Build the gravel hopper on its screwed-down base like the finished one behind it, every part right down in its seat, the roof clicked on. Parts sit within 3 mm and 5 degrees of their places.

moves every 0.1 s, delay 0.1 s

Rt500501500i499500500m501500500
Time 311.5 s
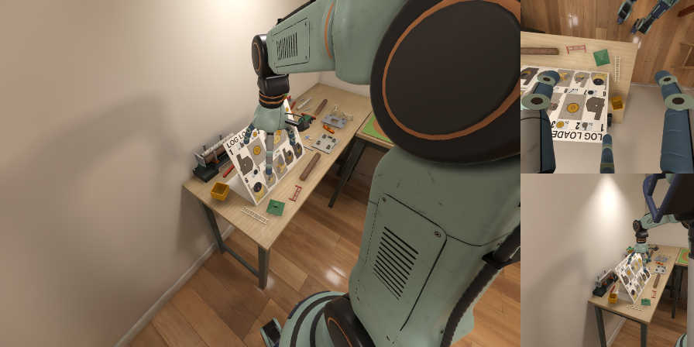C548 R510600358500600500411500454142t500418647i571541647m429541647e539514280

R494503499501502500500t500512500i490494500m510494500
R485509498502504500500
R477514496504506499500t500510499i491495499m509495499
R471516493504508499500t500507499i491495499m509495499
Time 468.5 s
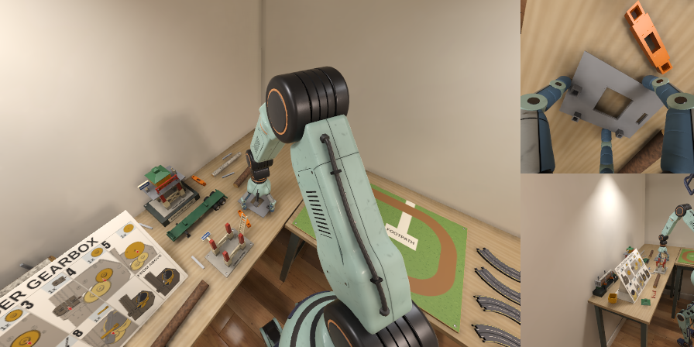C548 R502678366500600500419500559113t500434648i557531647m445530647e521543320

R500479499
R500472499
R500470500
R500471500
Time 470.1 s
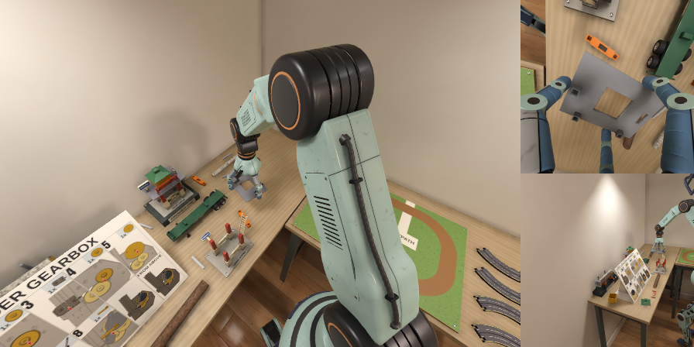C548 R492651366501600494443505582113t500434648i557531647m445530647e522533310

R487485492496519500500
R487485490496518500500
R488486487496518500500
R490487486496518500500
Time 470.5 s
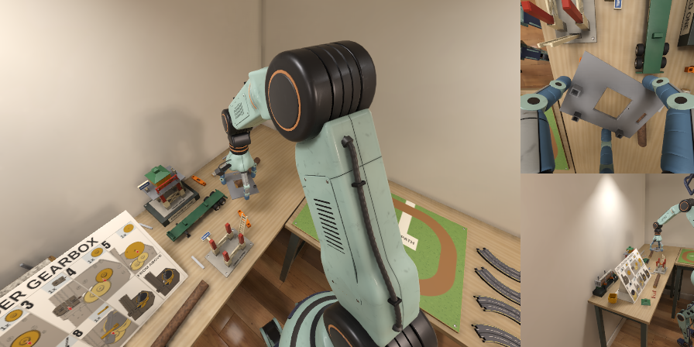C548 R486644363498599488468510594113t500434648i557531647m445530647e521532308

R491489484496519500500
R493490482496519499500
R494490479496519499500
R495491478496518500500i490499501
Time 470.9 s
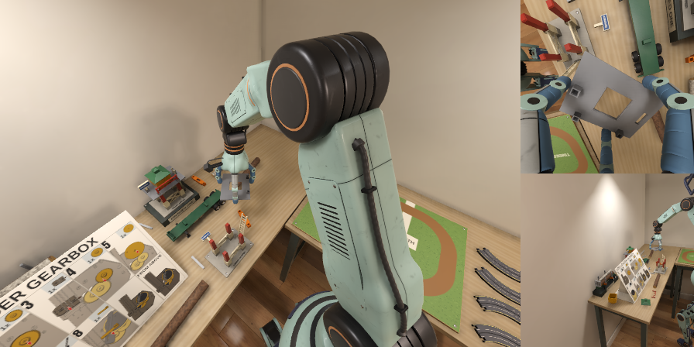C548 R482640356496599484493515599113t500434648i557531647m445530647e521529304

R496492476496518500500
R497493474496518499500i491498501
R498494472496519499500
R500495470496519500500
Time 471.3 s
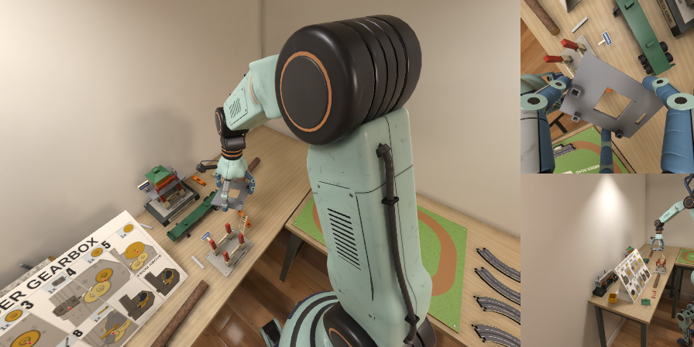C548 R480636344491598481524521595113t500434648i557532647m445529647e523525297

R501496468496519500500m509498501
R503497467496518499500
R504501466496517499500
R505506468497515500500
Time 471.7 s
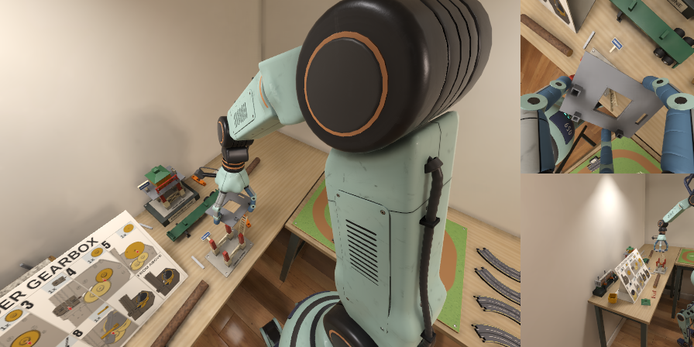C548 R481634330486597479549525583113t500434648i557532647m445530647e527519289

R504511477498510500500
R503514488i491497501m509499501
R502510496499501500500
hold
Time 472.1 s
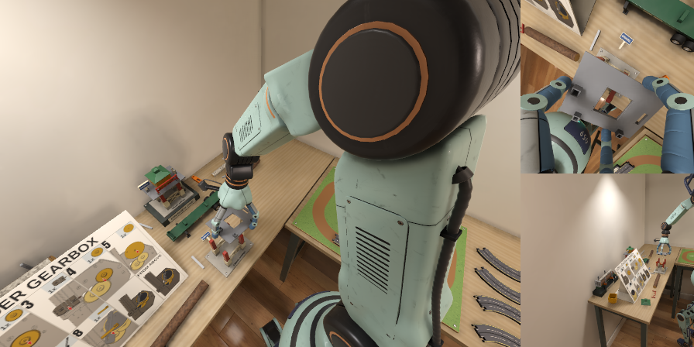C548 R482639321484596478559527576113t500434648i557531647m445530647e529517285

R500500500
hold
hold
hold
R499503500
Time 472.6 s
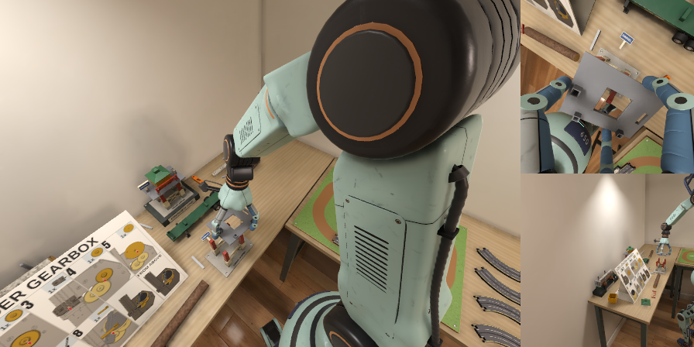C548 R482640321483596478559528576113t500434648i557531647m445530647e529518286

R499505500
R499506500
R499506500
R498506500
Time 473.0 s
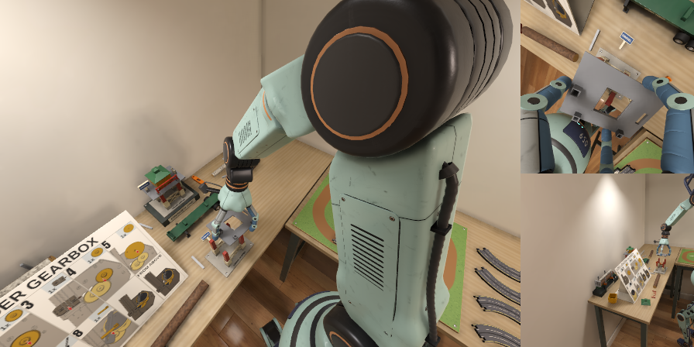C548 R482642321484596478559528576113t500434648i557531647m445530647e528518287

R499505499
R499504499
R499504499
R499504499i491498501
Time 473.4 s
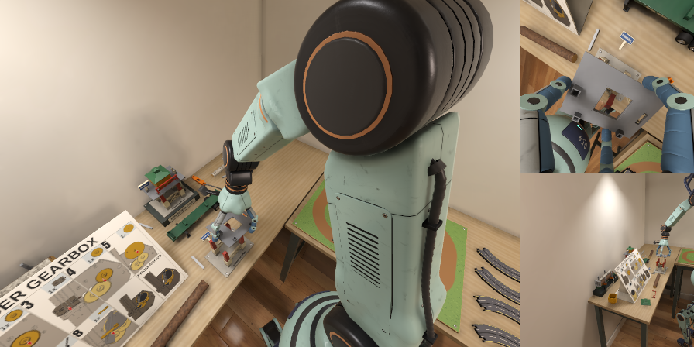C548 R481644321483596478559528576113t500434648i557531647m445530647e527519288

R499504499
R500503499
hold
hold
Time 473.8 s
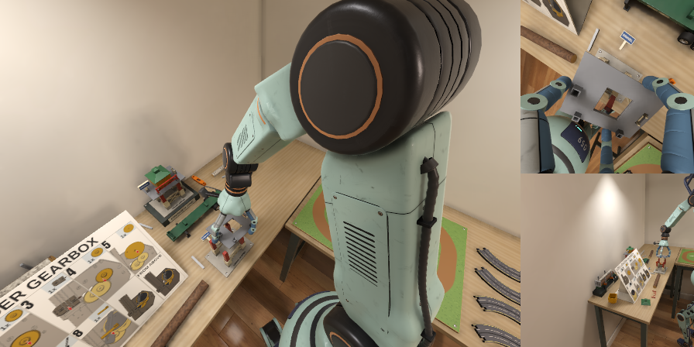C548 R481645321483596478559528576113t500434648i557531647m445530647e526520289

hold
R496500496503500497500
R493501492506500495500
R492502489508500494500
R493503490508500494500
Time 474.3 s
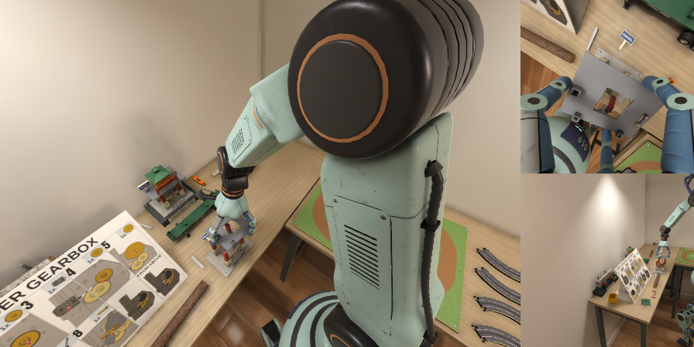C548 R480646319486597481560524576113t500434648i557531647m445530647e525519287

R493503491507500494500
R493504491507500494500
R493504491507499494500
R494504491507499495500m509498500
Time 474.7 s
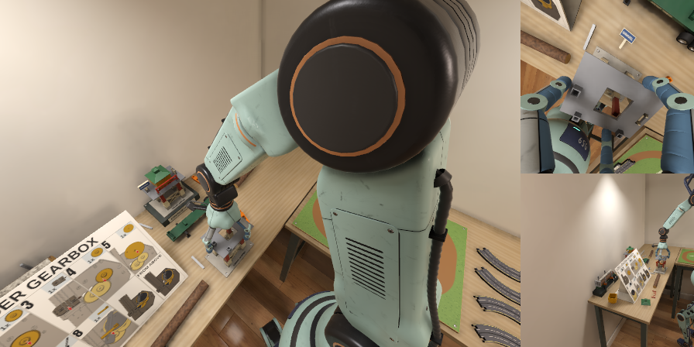C548 R477647315496600493562507578113t500434648i557531647m445530647e523519283

R496502495
R498501498i490498501
R500500500500500500500
hold
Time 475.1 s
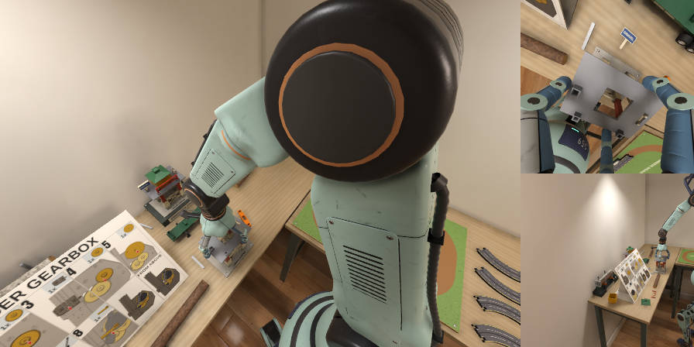C548 R476648313501600500561499579113t500434648i557531647m445530647e521519282

hold
R500503500
R500507500501500501500
R500508500
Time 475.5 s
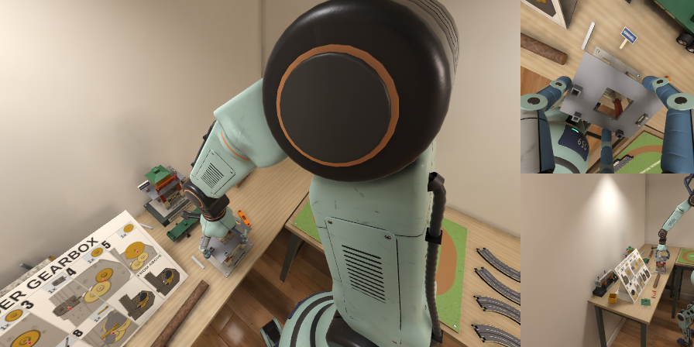C548 R475649313501600500561499579113t500434648i557532647m445530647e520519282

R500507499
R500506500
R500505500
hold
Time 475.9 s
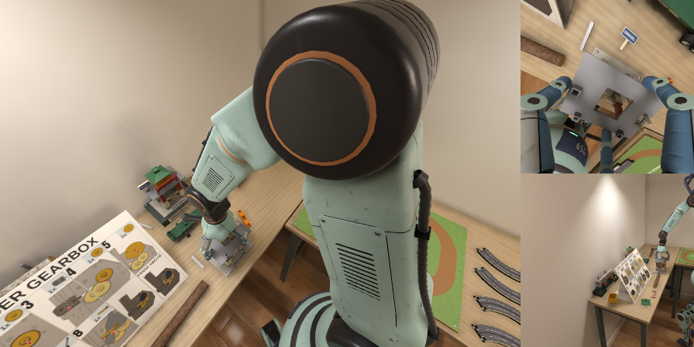C548 R475652313500600501561499579113t500434648i557532647m445530647e519520283

hold
Rt500501500i493498501m507499501
Rt500501500i498499500m502500500
Rt500499500i501501500m499501500
Rt500496500i503502500m497502500
Rt500494500i504503500m496502500
Rt500493499i506505500m492505500
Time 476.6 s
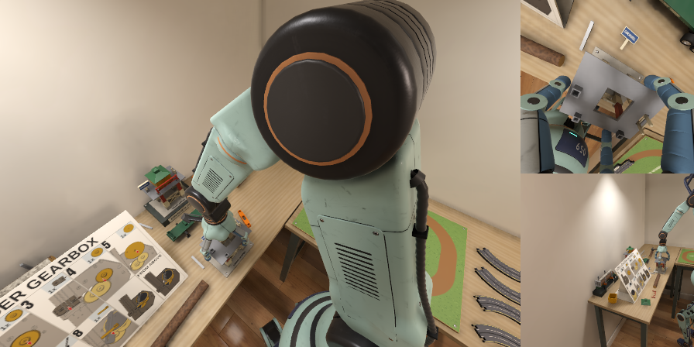C548 R475653313500600501561499579118t500432648i559533647m443532647e518520284

Ri504503500
Rm496504500
hold
hold
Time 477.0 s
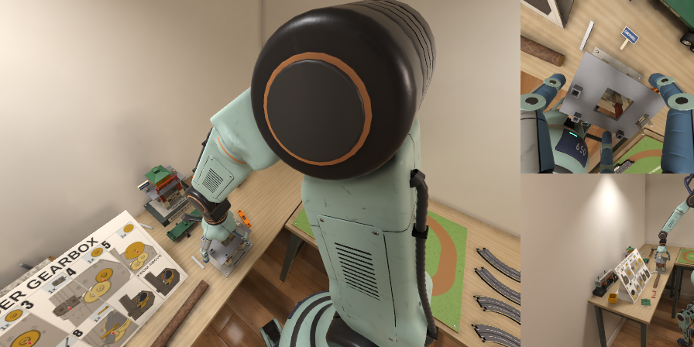C548 R475653313500600501561499579132t500426647i564537647m436537647e518520284

R500499500
R500492500
R500485500
R500478500
R500477500
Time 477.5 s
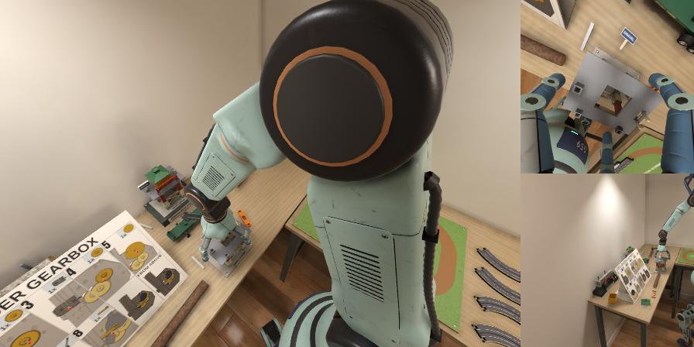C548 R475649313500600501561499579132t500426647i564537647m436537647e521519282

R500484500
R500494500
hold
hold
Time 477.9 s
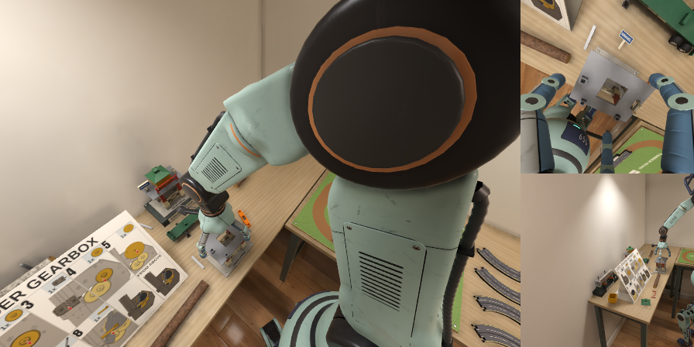C548 R476643313500600501561499579132t500426647i564537647m436537647e525517279

R494493505500499500500t500512500i490495500m510494500
R489487509500497500500
R486488512500496500500t500510499i491495499m509495499
R485494513500495500500t500505499i491495499m509495499
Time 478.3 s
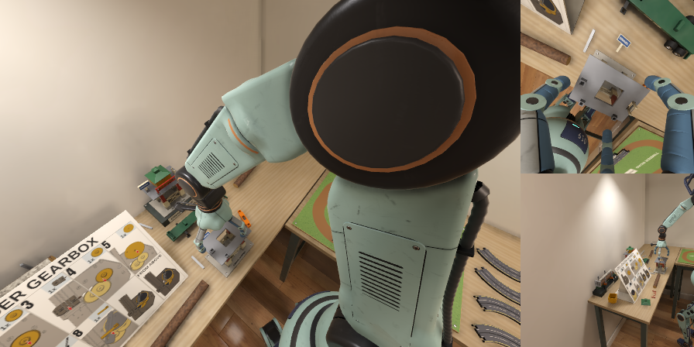C548 R474641314500600501560499580119t500433647i559534647m441534647e525517279

R484498514501494500500t500503500i490494500m510494500
R484500513501494500500t500504500i489494500m511494500
R484501513501494501500t500507500i489494500m511494500
R483502513500493501500t500508500i490494500m511494500
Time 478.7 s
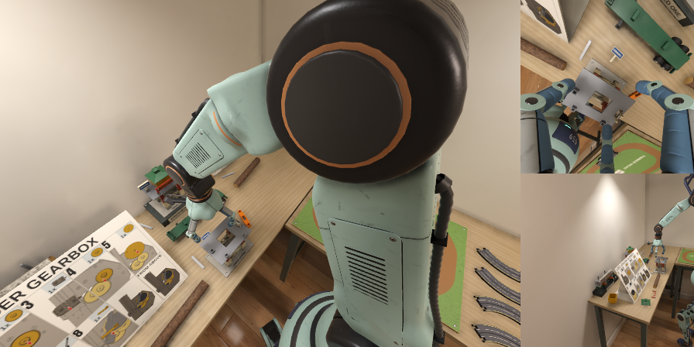C548 R467638320500600501554499584096t500440647i547527646m453527646e520519282

R484502513500493500500t500509500i490494500m510494500
R485502513501493500500t500508500i490494500m510494500
R485503513501493501500t500511500i490494500m510494500
R486504512501492501500t500512500i496498500m504497500
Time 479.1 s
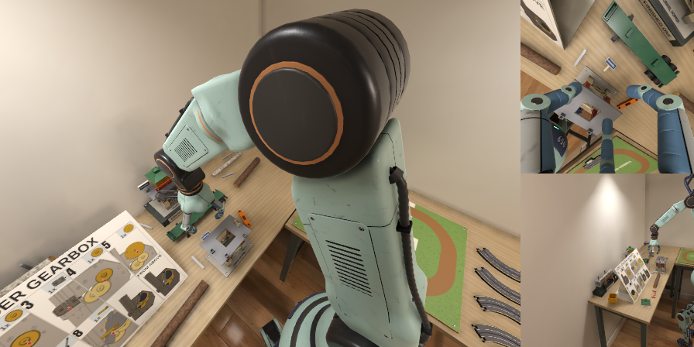C548 R460639326500600502544498590067t500452647i533519647m467519646e515522286

R487504511501492501500t500512500i496498500m504498500
R487505510501492500500t500509500i499500500m501500500
R488507510501491500500t500502499i494496499m506496499
R488508509501490501500t500504500i498498500m502499500
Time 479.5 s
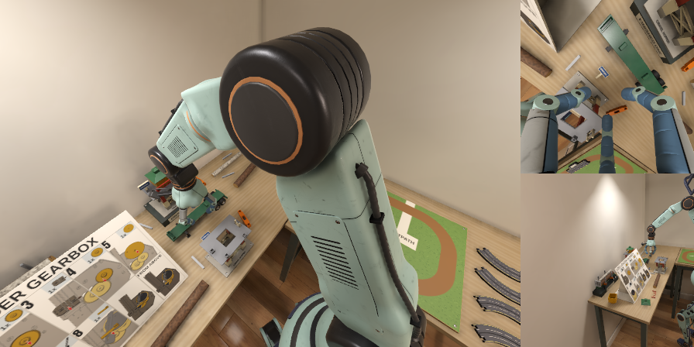C548 R454641331499600503534498594050t500465647i528516647m472516646e511526289

R490510509501490501500t500503499i497498499m502498499
R491511508501489501500t500507499i494497498m505497498
R493513506501489501500t500501500i499500500m501500500
R495514504501489501500t500503499i496498499m504498499
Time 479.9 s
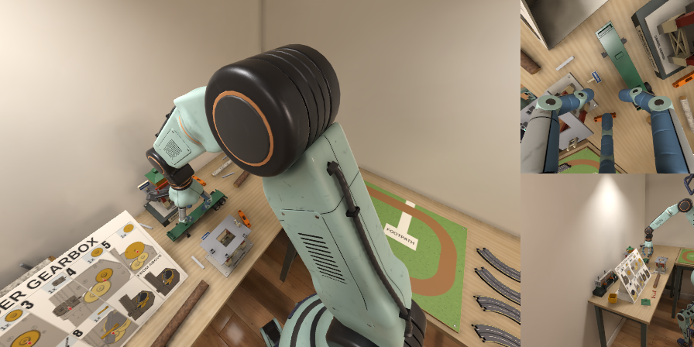C548 R449645335498600503520497598041t500470646i524514646m476514646e506530292

R498515502501489500500t500499501i504502502m497502502
R500515500501489500500i503502501
R501516498500490501500
R503516498500491501500
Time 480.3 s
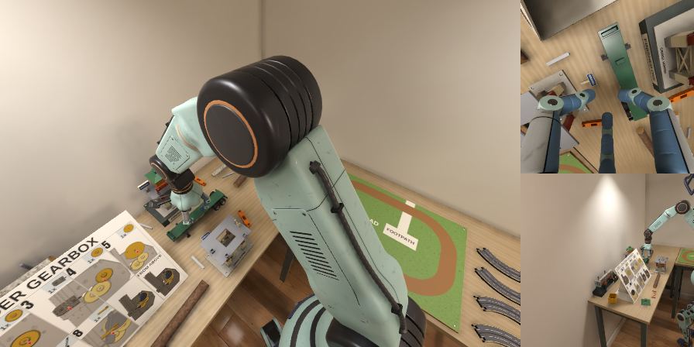C548 R448651336497600504503496600038t500472646i523513646m477513646e504533295

R505517497501492500500
R506517495501492500500
R504515495501494501500
R503513496500496500500
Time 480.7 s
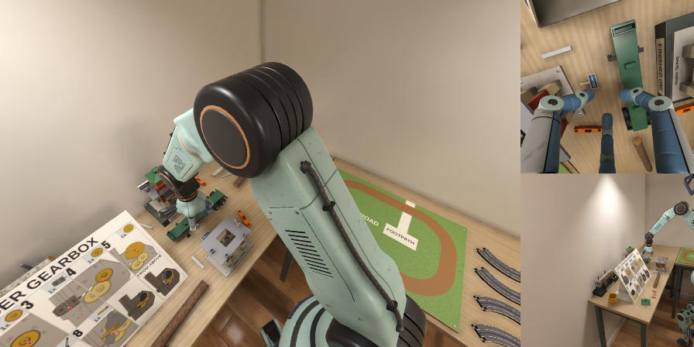C548 R449659335495600504488495599042t500471647i525515646m475514647e502535296

R503513497500497500500
R503513496500497500500
R504514495
R504516494
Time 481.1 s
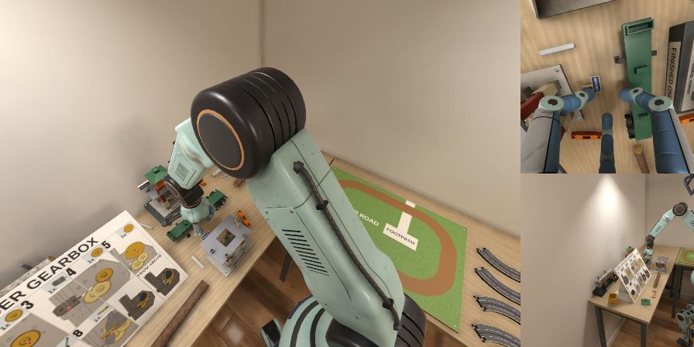C548 R450664333495600504483495598042t500471647i525515646m475514647e500536297

R503516495
R503515495
R501510497
hold
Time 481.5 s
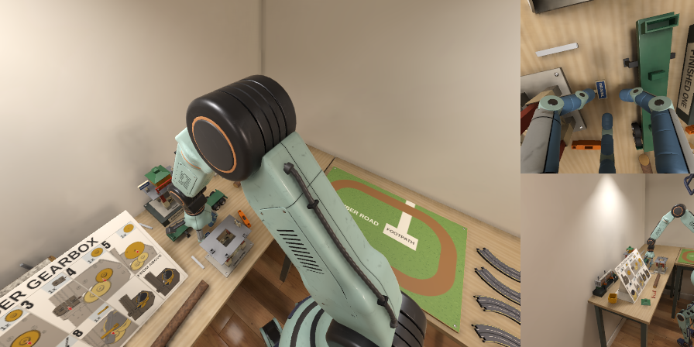C548 R452672331495600504482495598042t500471647i525515646m475514647e498539299

R500500500
hold
hold
hold
R500508499
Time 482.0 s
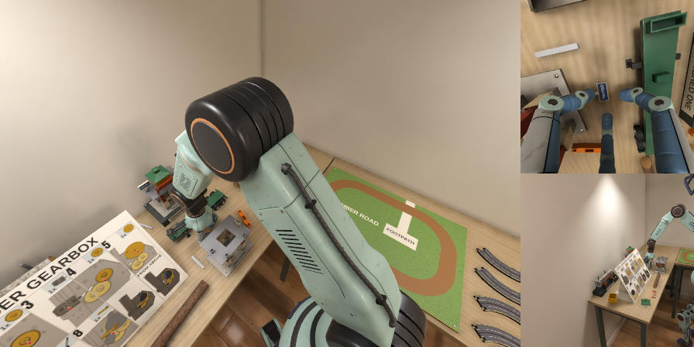C548 R452672330495600504482495598042t500471647i525515646m475514647e498539299

R499515498
R499516498
R500511499
R501506500
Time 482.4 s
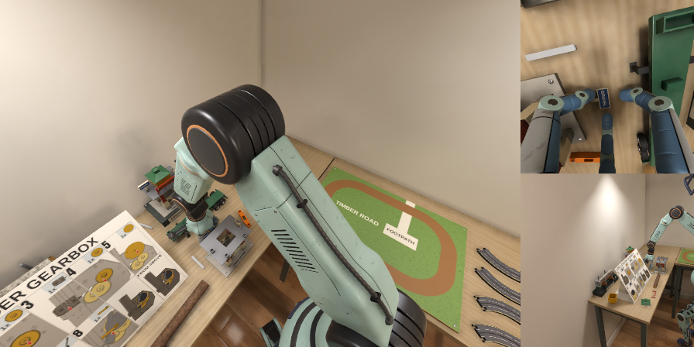C548 R452678330495600504482495598042t500471647i525515646m475514647e496542300

hold
R500500500
Rt500505500i496498500m505497500
hold
Rt500505500i496497500m505497500
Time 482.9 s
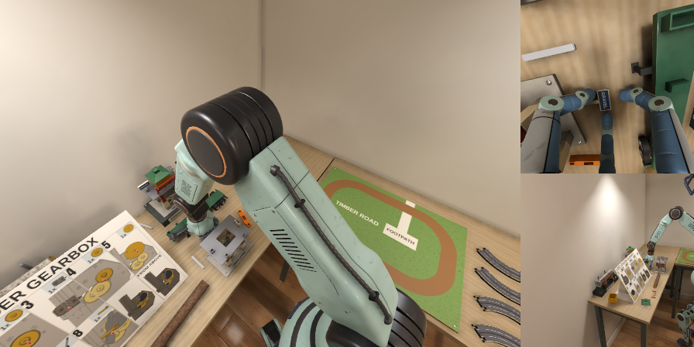C548 R452679330495600504482495598041t500471647i525514646m475514647e495543301

Rt500505500i496497500m505497500
Rt500505500i496497500m505497500
Rt500505500i496498500m505497499
Rt500499500i496498500m501499499
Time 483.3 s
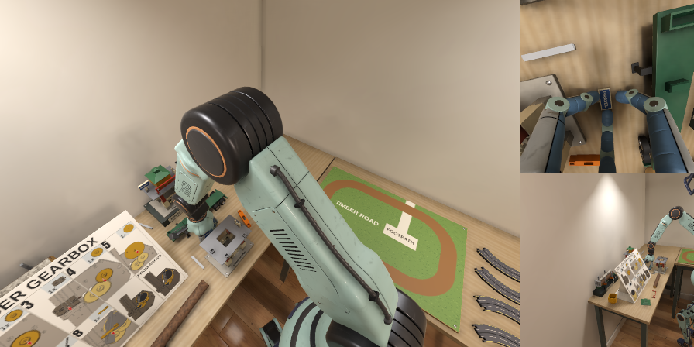C548 R452679330495600504482495598028t500478647i520511646m481511647e495543301

Rt500499499i496498500
Ri496498500
Ri496498500
Ri496497500
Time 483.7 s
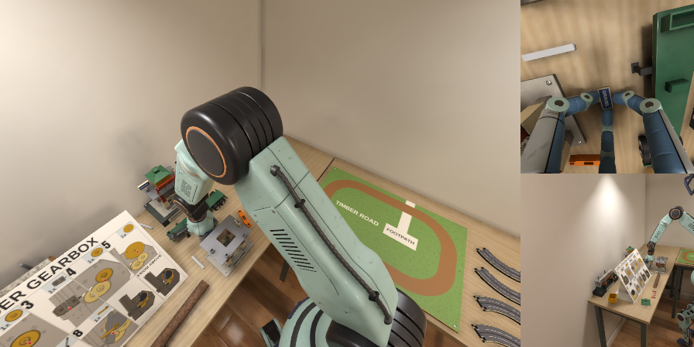C548 R452679330495600504482495598023t500478646i514508647m483510647e495543301

Ri496497500
Ri496497500
Rt500501500i498499499m502499499
Rt500506498i494497496m507496497
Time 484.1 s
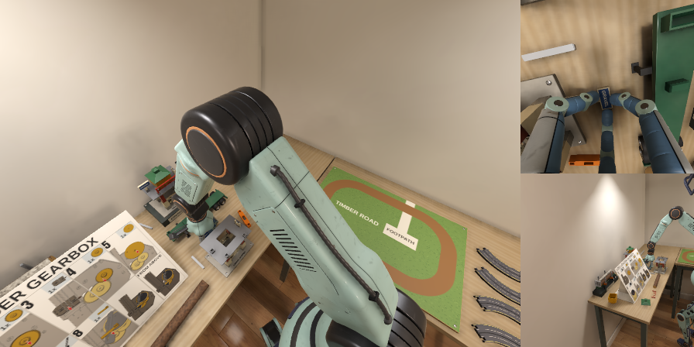C548 R452679330495600504482495598020t500478646i511506647m483510647e495543301

hold
R500500500
R500497500t500503499i494496497m505497498
R500493500t500504498i493496496m506496497
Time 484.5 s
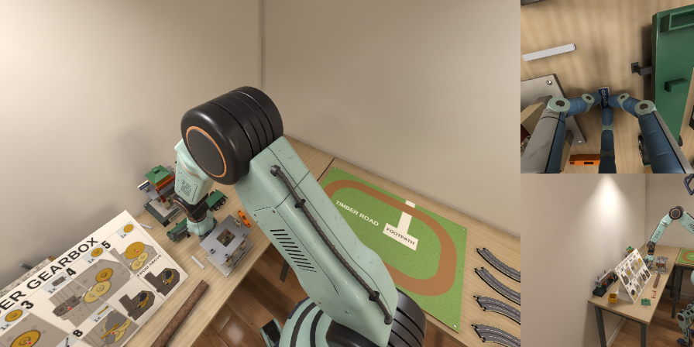C548 R452679330495600504482495598014t500481645i508505645m486508645e495543301

R500490501t500505498i493495496m507496497
R499488501
R499482503m506496497
R499477504
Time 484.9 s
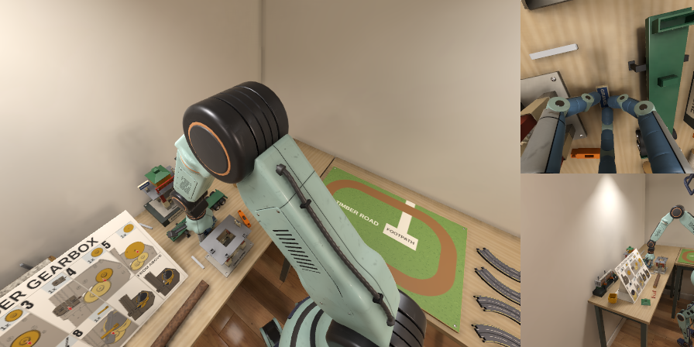C548 R452674330495600504482495598013t500480646i507505645m487508645e497541299

R500474505
R500474506
R500483504
R500495501500500500500
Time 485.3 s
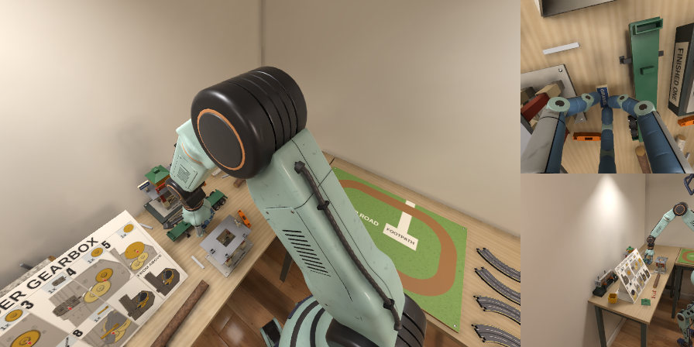C548 R452664332495600504482495598013t500480646i507505645m487508645e501535297

hold
hold
R501494509499499500500
R503487519497498501500
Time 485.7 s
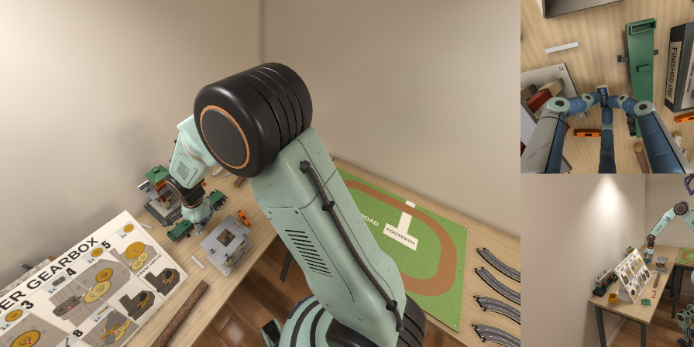C548 R452662332495600504482495598013t500480646i507505645m487508645e502535296

R509481528495497504500
R514477532493497506500
R518476532492496509500
R520478530492496513500
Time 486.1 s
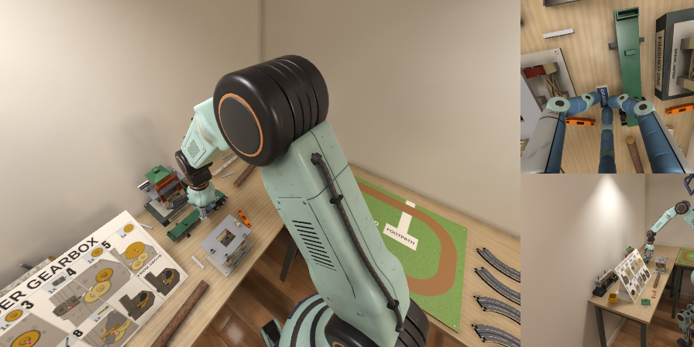C548 R454656341491600499479499598013t500480646i507505645m487508645e508534300

R521481526494497515500
R521483522496498517500
R522485519497498518500
R521487517499499519500
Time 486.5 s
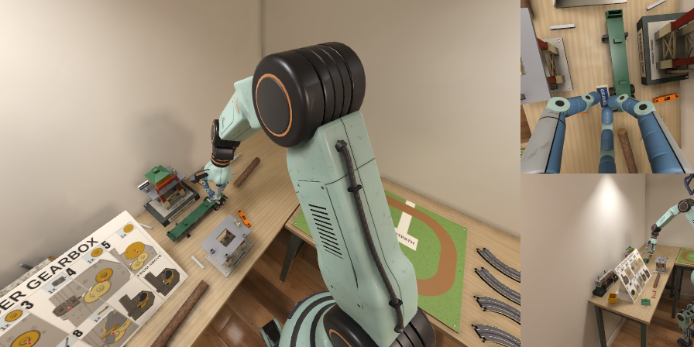C548 R462647353472595487474505596013t500480646i507505645m487508645e518532305

R520489513501500519500
R520490511502501519500
R520491509503502519500
R521492508505502519500
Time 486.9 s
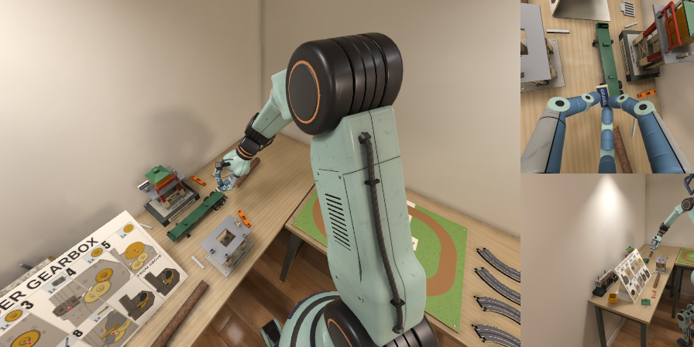C548 R470641359447583486472498596013t500480646i507505645m487508645e528530308

R520493507507503518500
R520494506508504517500
R520495505509504516500
R520495504510505516500
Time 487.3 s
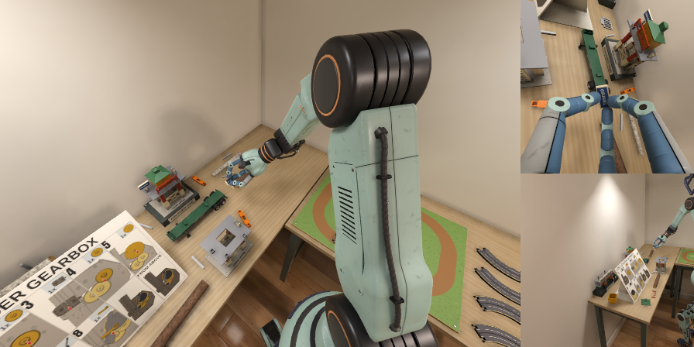C548 R479637363425566495479484596013t500480646i507505645m487508645e536530310

R520495502511506515500
R521496501511506514500
R521497501512507513500
R521497500513508512500
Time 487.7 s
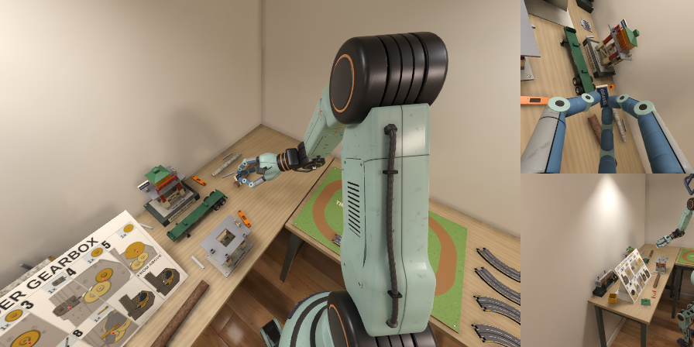C548 R488634365411544512495464593013t500480646i507505645m487508645e542531313

R521497499514508510500
R522497498514508509500
R522498498514509508500
R522499497515510507500
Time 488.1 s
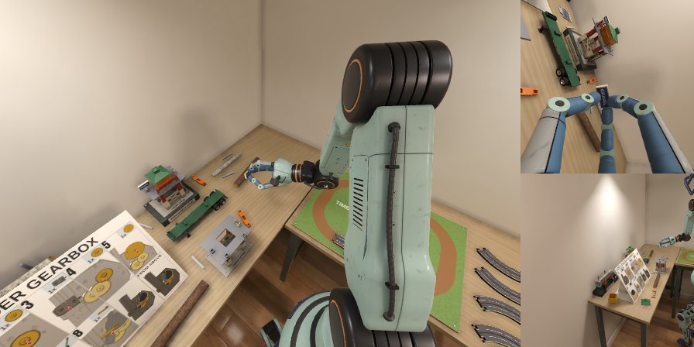C548 R498632366408525530513446583013t500480646i507505645m487508645e548534317

R523499496515511506500
R523499495515511505500t500507497i493495495m508496496
R523499494514510503500
R522500494512510502500t500506498i494495496m506496497
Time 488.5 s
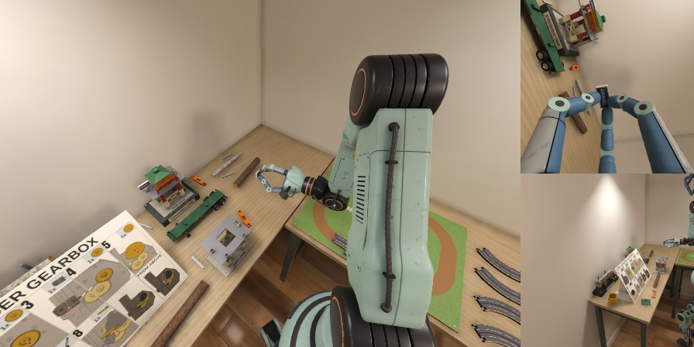C548 R508631365413508548530431566013t500480646i507505645m487508645e554539323

R518501493509508501500
R513502494507506500500
R507501496
hold
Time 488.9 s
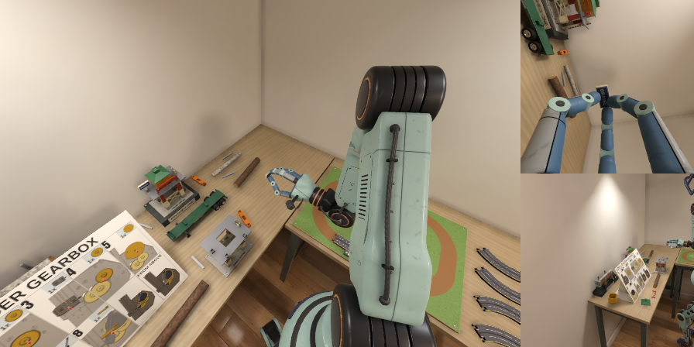C548 R516631362420499559539423551013t500480646i507505645m487507645e559544326

hold
hold
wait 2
B499502500
B497506500
